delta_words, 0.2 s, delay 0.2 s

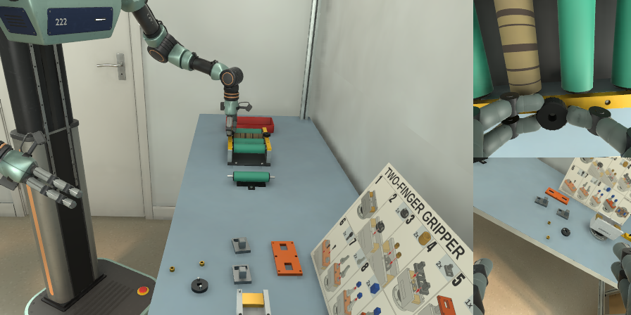R -333 403 687, 83 56 7, 35 -41 -84, 126, tips 0 -75 146, 12 74 147, -12 74 147. L -8 528 1422, 0 100 0, -11 0 -99, 20, tips 0 21 129, 12 -16 131, -12 -17 131. Base. Camera 1406, 1 41 91, 100 -3 0

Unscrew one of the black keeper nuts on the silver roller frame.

R right 0 L left 1 away 1 ccw 50 close 15t500492497i500505497m500508496 B500500500
